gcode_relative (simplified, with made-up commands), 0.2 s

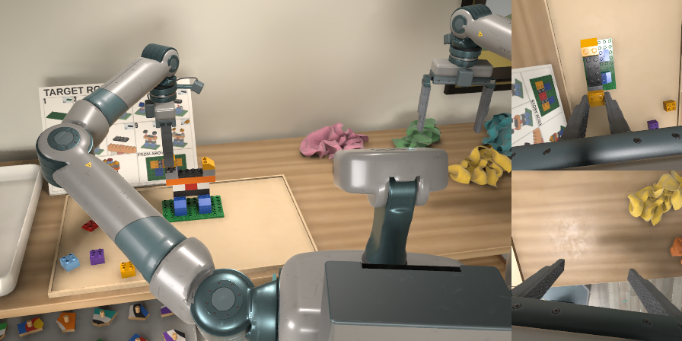R 654 -259 259, 0 0 -100, 0 -100 0, 128. L 621 438 165, 0 0 -100, -97 -23 0, 30. Base. Camera -571 167 859, 85 3 -52, 5 -100 1

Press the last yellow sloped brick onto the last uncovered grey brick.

T2 G91 G1 X0.2 Y0.2 Z-0.5 A0.0 B0.0 C0.0 S0.3
